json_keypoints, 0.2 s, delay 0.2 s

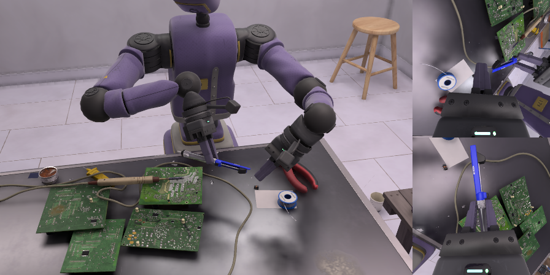R 419 -34 161, 55 21 -81, 76 -53 38, 16. L 504 64 162, -6 -63 -78, -64 -57 51, 0. Camera 1182 -161 735, -82 12 -56, 16 99 -2
{"right": {"points": [352.9, -59.2, 258.0, 405.2, -24.1, 154.2, 432.7, -43.3, 167.9]}, "left": {"points": [510.2, 138.9, 255.5, 497.2, 57.9, 167.3, 510.1, 69.3, 157.2]}}

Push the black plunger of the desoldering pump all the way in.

{"right": {"points": [352.9, -59.1, 258.0, 411.3, -28.3, 157.3, 426.5, -38.9, 164.8]}, "left": {"points": [496.9, 120.3, 247.8, 484.6, 36.7, 162.0, 497.9, 47.7, 151.8]}}
